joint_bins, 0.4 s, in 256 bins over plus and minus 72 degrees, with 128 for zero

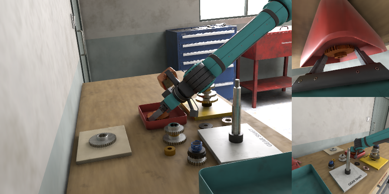R joints -31 4 116 -59 42 91, 719 253 20, 70 -24 -67, 32 95 0, 86. Camera 554 1173 402, 21 -93 -32, -98 -19 -8

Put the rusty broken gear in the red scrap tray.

128 128 128 128 128 129 226
